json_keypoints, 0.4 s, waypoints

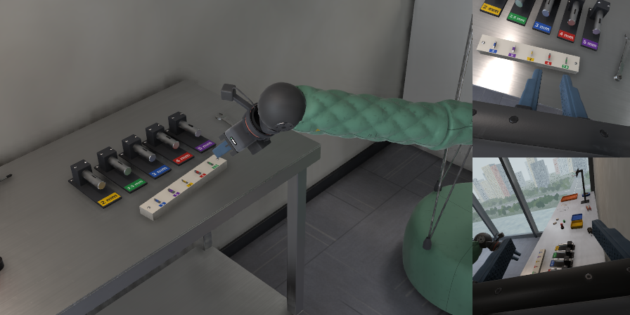R 916 86 431, 48 87 -7, 87 -48 -6, 110. L 838 544 123, 55 -44 -71, -63 -78 0, 27. Camera 767 1635 863, 4 -82 -57, -100 -1 -4
{"right": {"points": [858.6, -19.2, 439.4, 859.3, 117.2, 434.4, 972.9, 54.4, 427.1]}, "left": {"points": [772.4, 597.3, 208.3, 823.2, 525.9, 123.0, 852.8, 562.4, 123.0]}}

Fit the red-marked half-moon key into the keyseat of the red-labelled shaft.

{"right": {"points": [858.8, -19.1, 439.6, 859.6, 117.3, 434.6, 973.1, 54.5, 427.4]}, "left": {"points": [843.8, 540.1, 201.7, 861.8, 495.3, 89.3, 891.4, 531.8, 89.4]}}
